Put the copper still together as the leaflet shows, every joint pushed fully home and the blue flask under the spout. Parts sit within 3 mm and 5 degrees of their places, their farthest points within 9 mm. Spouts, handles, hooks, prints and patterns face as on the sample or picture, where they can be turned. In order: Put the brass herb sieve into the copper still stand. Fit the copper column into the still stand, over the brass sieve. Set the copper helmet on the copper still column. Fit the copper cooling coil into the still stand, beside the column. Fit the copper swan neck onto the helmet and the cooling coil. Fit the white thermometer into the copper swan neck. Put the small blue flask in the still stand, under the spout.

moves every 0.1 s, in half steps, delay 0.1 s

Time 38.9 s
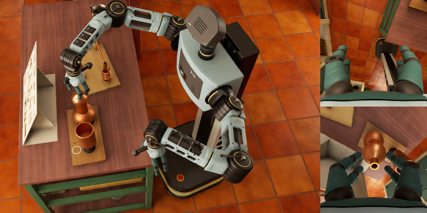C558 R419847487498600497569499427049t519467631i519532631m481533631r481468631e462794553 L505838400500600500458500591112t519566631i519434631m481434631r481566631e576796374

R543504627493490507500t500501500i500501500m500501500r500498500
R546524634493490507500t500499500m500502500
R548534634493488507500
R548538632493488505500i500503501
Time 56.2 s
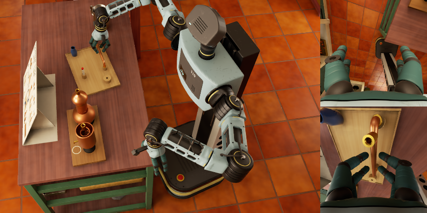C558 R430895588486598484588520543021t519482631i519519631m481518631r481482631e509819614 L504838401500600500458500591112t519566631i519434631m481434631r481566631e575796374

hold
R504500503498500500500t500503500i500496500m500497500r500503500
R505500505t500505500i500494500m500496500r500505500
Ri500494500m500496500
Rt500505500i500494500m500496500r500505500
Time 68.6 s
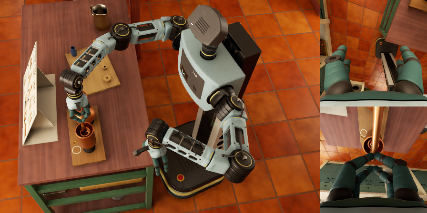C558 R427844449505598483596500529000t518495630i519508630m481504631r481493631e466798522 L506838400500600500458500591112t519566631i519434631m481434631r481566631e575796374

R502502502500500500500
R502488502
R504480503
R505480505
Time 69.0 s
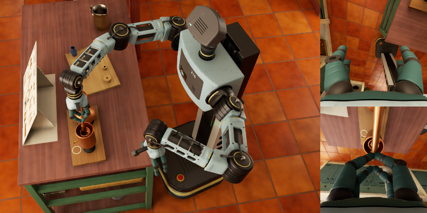C558 R427844449505599484596500529000t518496631i519509630m481504631r481493631e466798522 L504838400500600500458500591112t519566631i519434631m481434631r481566631e575796374

Ri500491497m500490495r500509496
R505490505
Rt500506497i500490496m500489494r500511495
Rt500507497i500488495m500488494r500512494
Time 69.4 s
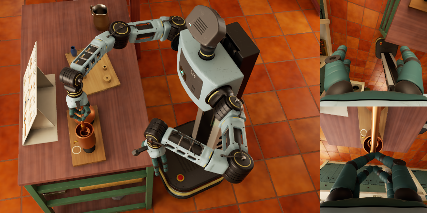C558 R427841449505598483596500529000t518497631i519508631m481504631r481493631e466796523 L505838400500600500458500591112t519566631i519434631m481434631r481566631e576796374

Rt500508496i500487494m500487493r500513493
Rt500509496i500486493m500485492r500514493
R501496504i500485493r500514493
R501474506t501501498i500493496m500494496r500507496
R500450512t500486500i500509499m500511499r500491499
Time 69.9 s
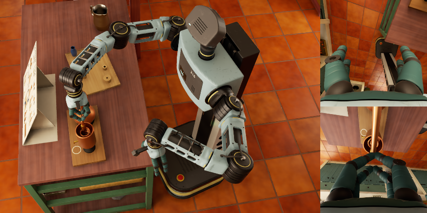C558 R427841449505598483596500529000t518497631i519508631m481504631r481493631e466796523 L505838400500600500458500591112t519566631i519434631m481434631r481566631e576796374

R492430535500502500500t500477500i500519500m500523500r500480500
R484426566500504500500t500479501i500520501m500522501r500480501
R475436599498506500500i500513501r500486501
R471454621498506500500r500494500e480474602
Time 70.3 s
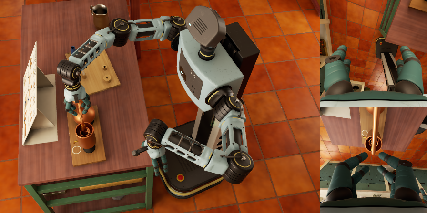C558 R426832453505598483596500528029t518477631i519522631m481521631r481478631e466792525 L505838400500600500458500591112t519566631i519434631m481434631r481566631e576796374

R469478635498508500500t500499500r500498500
R470500637500508498500m500500499
R475524636500508498500
R477542632500508498500
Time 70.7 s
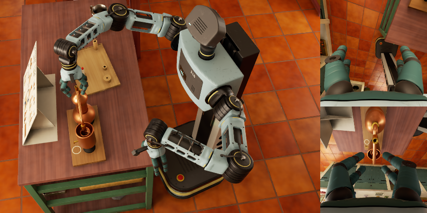C558 R421826473504598481597501524038t518473631i519527631m481527631r481473631e463789544 L505838400500600500458500591112t519566631i519434631m481434631r481566631e576796374

R480558628500508498500
R482566625500508500500
R485574621500506500500
R488578618500506500500
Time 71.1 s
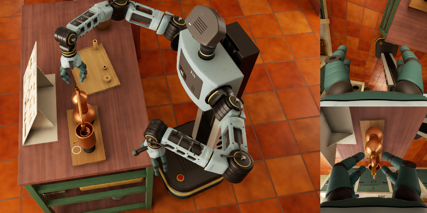C558 R417834494503598481598501520038t518473631i519527631m481526631r481473631e464794564 L505838400500600500458500591112t519566631i519434631m481434631r481566631e576796374

R488580616500508498500
R488580614500508498500
R488580614500508498500
R488582614500508500500
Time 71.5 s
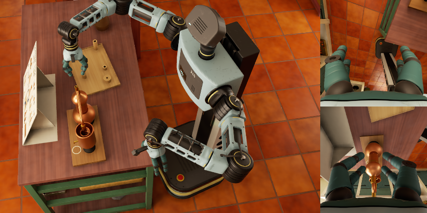C558 R414848514503598480599500516038t518473631i519527631m481526631r481473631e467801579 L505838400500600500458500591112t519566631i519434631m481434631r481566631e576796374

R489582612500508500500
R487586609500508500500
R488592604500508500500
R489598598500508500500m500500501e525522531
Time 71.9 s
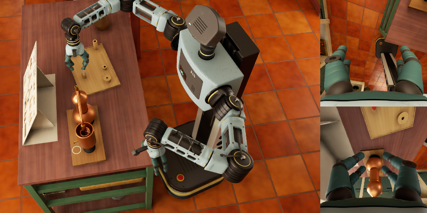C558 R412861532502598479599500511038t518473631i519527631m481526631r481473631e473807589 L505838401500600500458500591112t519566631i519434631m481434631r481566631e576796374

R492602582
R495602566500506502500
R498592544
R500576526502504502500
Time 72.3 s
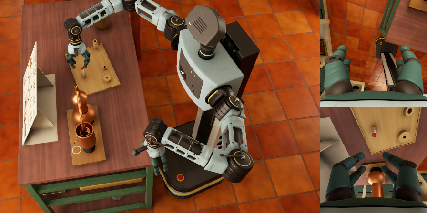C558 R410878547502598479600500508038t518473631i519527631m481527631r481473631e476811593 L505838401500600500458500591112t519566631i519434631m481434631r481566631e576796374

R500548512
hold
R502506500
hold
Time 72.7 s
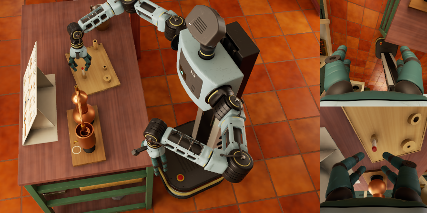C558 R410888550501598479600500506038t518473631i519527631m481527631r481473631e476813593 L504838401500600500458500591112t519566631i519434631m481434631r481566631e576796374

hold
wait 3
R502496498
R503496496
hold
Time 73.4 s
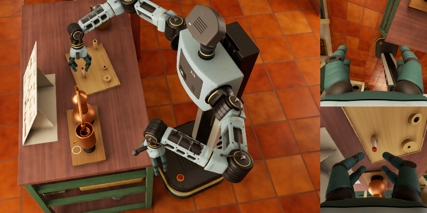C558 R410889550501598479600500506038t518473631i519527631m481527631r481473631e476813593 L504838401500600500458500591112t519566631i519434631m481434631r481566631e575796374

hold
hold
hold
R504520503t500505500i500495500m500494500r500505500
R503540505500502498500
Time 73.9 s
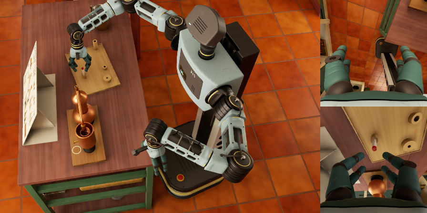C558 R410888549501598479600500506038t518473631i519527631m481527631r481473631e476813593 L504838401500600500458500591112t519566631i519434631m481434631r481566631e575796374

R503550505t500505500i500495500m500494500r500505500
R504544503t500505500i500495500m500495500r500505500
R504526501t500502500i500498500m500499500r500503500
Rt500507498i500490497m500489496r500511497
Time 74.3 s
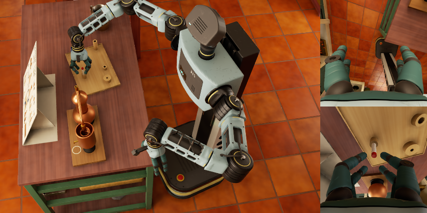C558 R410895550502598479600499505027t518479631i519522631m481520631r481478631e475815592 L504838401500600500458500591112t519566631i519434631m481434631r481566631e576796374

R504502501t500502500i500497500m500499500r500503500
Rt500506498i500491497m500490497r500509497
Rt500499501i500502501m500503501r500498501
hold
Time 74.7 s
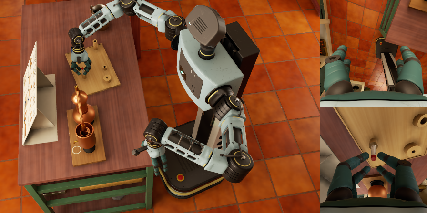C558 R410897550502598479600499505016t518484630i519515630m481514630r481485630e475815592 L505838401500600500458500591112t519566631i519434631m481434631r481566631e576796374

Rt500502501i500499502m500498502r500501502
R502498498500498502500t500504500m500497501r500503501
Rt500505500i500496500m500496500r500504500
Rt500505500i500495500m500495500r500505500
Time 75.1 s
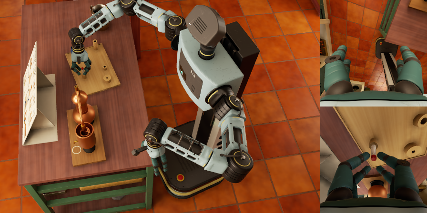C558 R410897550502598479600500505013t518486631i519515631m481513631r481486631e475815592 L504838401500600500458500591112t519566631i519434631m481434631r481566631e576796374

Rt500505500i500495500m500495500r500505500
Rt500499500i500499500m500495500r500505500
Rm500495500r500505500
Rt500502499i500497499m500498500r500503500
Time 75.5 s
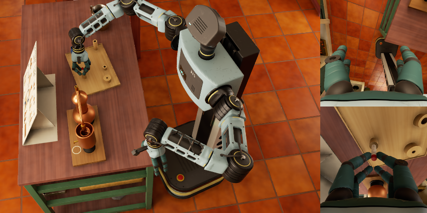C558 R410897550501598479600500506009t518488632i519513632m481508631r481491631e475815592 L505838401500600500458500591112t519566631i519434631m481434631r481566631e576796374

Rt500515494i500480491m500483491r500517491
Rt500526486i500465477m500468476r500532477
Rt500532479i500456464m500460463r500540464
Rt500530480m500461465
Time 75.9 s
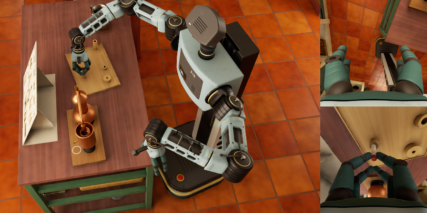C558 R410897550501598479600500506005t518490631i519512631m481505630r481495630e475815592 L504838401500600500458500591112t519566631i519434631m481434631r481566631e575796374

R502494500
R502472500r500538466
R502444498t500529481i500456464
R503410492500502502500
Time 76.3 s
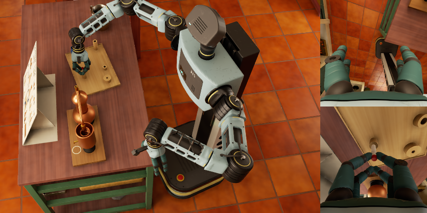C558 R410896550501598479600500506004t518491630i519511631m481504630r481495630e475815592 L504838401500600500458500591112t519566631i519434631m481434631r481566631e576796374

R503384484500506502500
R505372468500514500500
R507368450500520500500e497468495
R508374432498524498500e490466486
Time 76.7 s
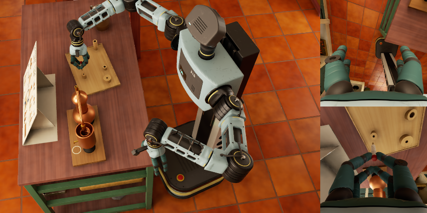C558 R410879548499598479600501503004t518491630i519511631m481504630r481495630e478811595 L505838401500600500458500591112t519566631i519434631m481434631r481566631e575796374

R508378418498526498500e482460475
R512386407498528498500e472464463
R513392401500528498500e471462456
R514398395500528498500
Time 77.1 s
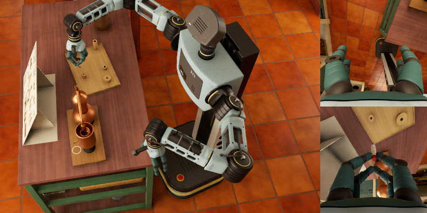C558 R411859535497598479599500488004t518491630i519511631m481504630r481495630e475806592 L504838401500600500458500591112t519566631i519434631m481434631r481566631e575796374

R514402393498528500500
R515404391498528500500
R515406391498528500500
R515404391498528500500
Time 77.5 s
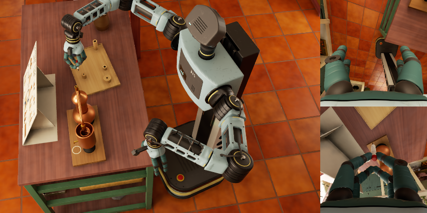C558 R413843518494598480596500472004t518491630i519511631m481504630r481495630e470799583 L504838400500600500458500591112t519566631i519434631m481434631r481566631e575796374

R517406391498528500500
R517404391498528500500
R517406391498528500500
R516410395498528500500e496446394
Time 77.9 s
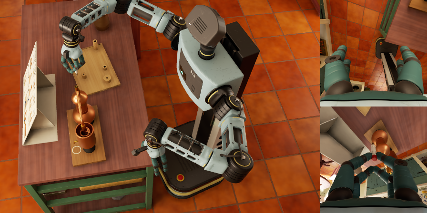C558 R415827500491598480590499457004t518491630i519511631m481504630r481495630e466791569 L505838400500600500458500591112t519566631i519434631m481434631r481566631e576796374

R517420399498526500500
R517446416500522500500
R513472435500516502500
R508492463500510502500
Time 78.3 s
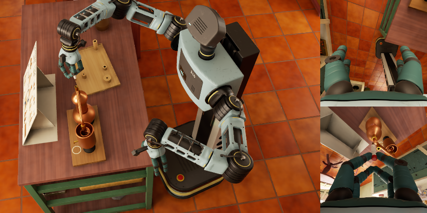C558 R417814483489598482583499444004t518491630i519511631m481504630r481495630e466783553 L505838400500600500458500591112t519566631i519434631m481434631r481566631e576796374

hold
R502500498
R502500502498500500500t500528482i500456463
hold
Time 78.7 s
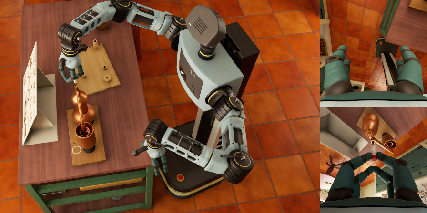C558 R418813478488598482580499440004t518491630i519511631m481504630r481495630e466782548 L505838400500600500458500591112t519566631i519434631m481434631r481566631e576796374

hold
R498500502497500495500
R496502501495500493500
R496506501495500493500
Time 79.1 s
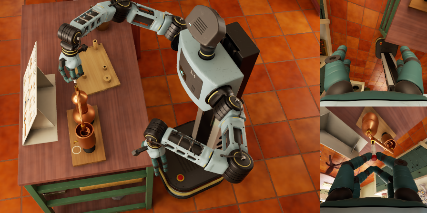C558 R418813478488598482580498440004t518491630i519511631m481504630r481495630e466783548 L505838400500600500458500591112t519566631i519434631m481434631r481566631e576796374

R498510502
R500516502
R502520502
R502522502
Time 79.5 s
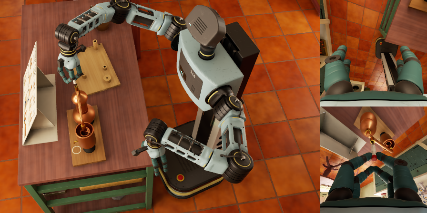C558 R417815477491598479580494440004t518491630i519511631m481504630r481495630e465784548 L505838400500600500458500591112t519566631i519434631m481434631r481566631e576796374

R504522503
R502524502
R502526502
R500526502
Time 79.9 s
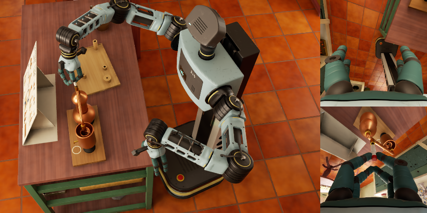C558 R417818477491597479580494440004t518491630i519511631m481504630r481495630e465785549 L505838400500600500458500591112t519566631i519434631m481434631r481566631e576796374

R500526500
R500518500
hold
R500510502
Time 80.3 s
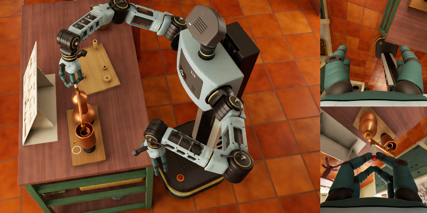C558 R417821477491597479580494440004t518491630i519511631m481504630r481495630e464787550 L505838400500600500458500591112t519566631i519434631m481434631r481566631e576796374

hold
hold
R502504500t500515493i500474485m500477486r500522486
R502500500t500499500i500499500m500501500r500501500
Rt500498500i500502500m500502500r500498500
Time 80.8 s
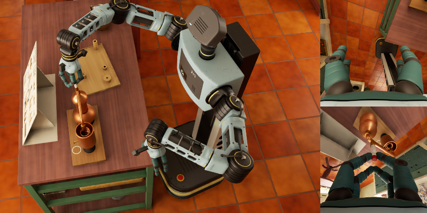C558 R417821477492598480580494440005t518491630i519512631m481505630r481495630e464787550 L505838400500600500458500591112t519566631i519434631m481434631r481566631e575796374

R502496502t500496500i500504500m500504500r500496500
R503474505t500490500i500510499m500512500r500487500
R500452512t500475500i500524499m500524500r500476500
R493444541498502502500t500481501i500518500m500522501r500478501
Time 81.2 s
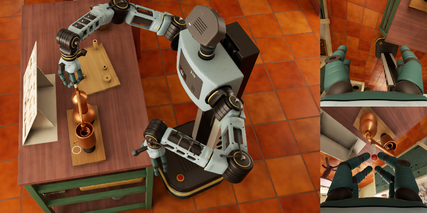C558 R417820477492598480580494440021t518482630i519519631m481513631r481486631e464786550 L504838400500600500458500591112t519566631i519434631m481434631r481566631e576796374

R483458576497502504500t501489500i500511500m500516500r500485500
R474492605495504503500
R467524620497504506500
R466550624497506504500
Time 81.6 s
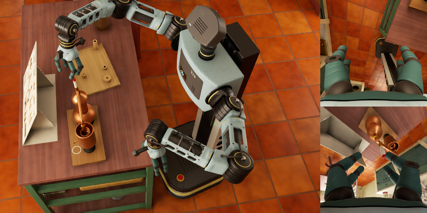C558 R414814489489597478579495439051t519467631i519533631m481532631r481468631e465785556 L505838400500600500458500591112t519566631i519434631m481434631r481566631e576796374

R469562622497506504500r500499500
R473568619497506504500e522536595
R478570618497504506500e525540590
R480572618497504506500e528544584
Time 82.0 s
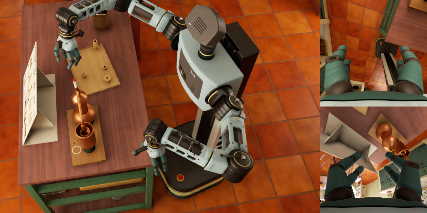C558 R408824509486596476577495437051t519466631i519533631m481533631r481467631e467791573 L504838400500600500458500591112t519566631i519434631m481434631r481566631e576796374

R481574621497504504500e533544579
R482574619497506504500
R484576619497506504500
R486576615497506506500
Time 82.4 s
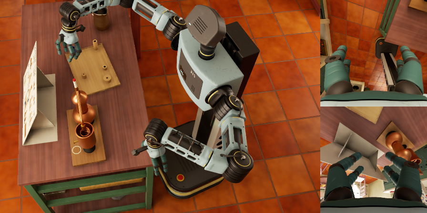C558 R405837529483595475576496435051t519466631i519533631m481533631r481467631e473798587 L505838401500600500458500591112t519566631i519434631m481434631r481566631e576796374

R486576615499506506500
R488576616499506506500
R488576616499506506500
R488578618497506506500
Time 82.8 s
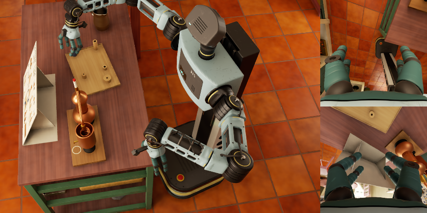C558 R402850548480594474574497432051t519466631i519533631m481533631r481467631e480805597 L505838401500600500458500591112t519566631i519434631m481434631r481566631e576796374

R488578616
R488578616497506506500
R488576616
R488578616499506506500
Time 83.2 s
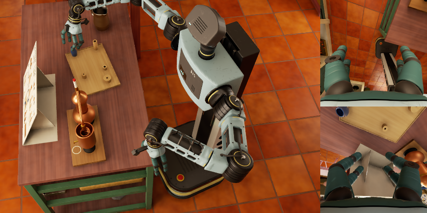C558 R400863567477593472572497431051t519466631i519533631m481533631r481467631e486809603 L504838401500600500458500591112t519566631i519434631m481434631r481566631e576796374

R489580612499506506500
R488588605499506506500
R489594600499506506500
R492600584499506506500
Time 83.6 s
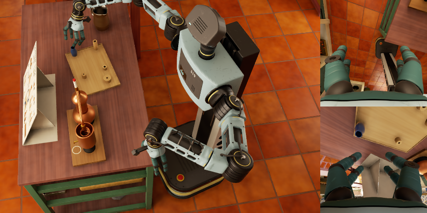C558 R397877585473592472570498429051t519466631i519533631m481533631r481467631e488812604 L505838401500600500458500591112t519566631i519434631m481434631r481566631e575796374

R494600568
R496590544
R498574526
R500548510
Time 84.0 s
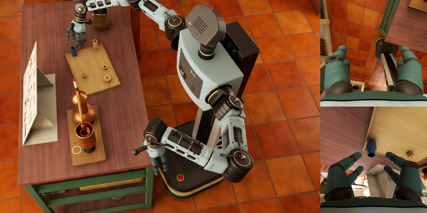C558 R396893596471591471569499427051t519466631i519533631m481533631r481467631e484816601 L504838401500600500458500591112t519566631i519434631m481434631r481566631e575796374

hold
hold
R502500498
hold
hold
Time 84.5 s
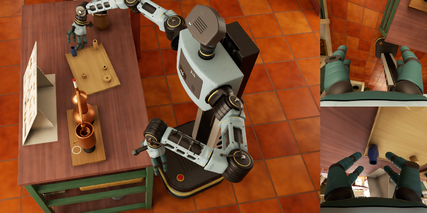C558 R396898597471591472568499427051t519466631i519533631m481533631r481467631e482818598 L505838401500600500458500591112t519566631i519434631m481434631r481566631e575796374

R500514498500500502500t500505500i500495500m500495500r500505500
R500528498e486510485
R502536500i500495500m500495500r500505500e485512481
R500530500t500504500i500495500m500495500r500505500
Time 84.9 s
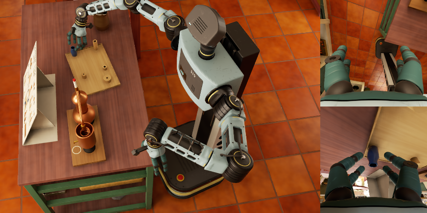C558 R396901597470591472568499427043t519470631i519530631m481530631r481471631e481819597 L505838401500600500458500591112t519566631i519434631m481434631r481566631e575796374

R502518500t500504501i500495500m500495500r500505500
Rt500501501i500499500m500499500r500501500
Rt500506499i500489498m500489498r500511498
Rt500501500i500499500m500499500r500501500
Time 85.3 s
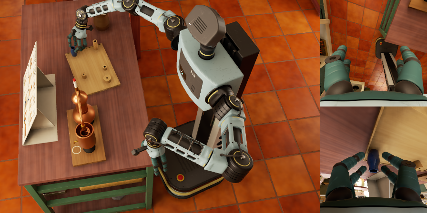C558 R395904597470591472568500427036t519474631i519526631m481526631r481475631e479821595 L504838401500600500458500591112t519566631i519434631m481434631r481566631e575796374

Rt500507498i500490497m500490497r500510497
Rt500499501i500503501m500503501r500497501
R502498500502500500500t500504501i500497501m500497501r500503501
Rt500503500i500498501m500503501r500498501
Rt500506499i500496500
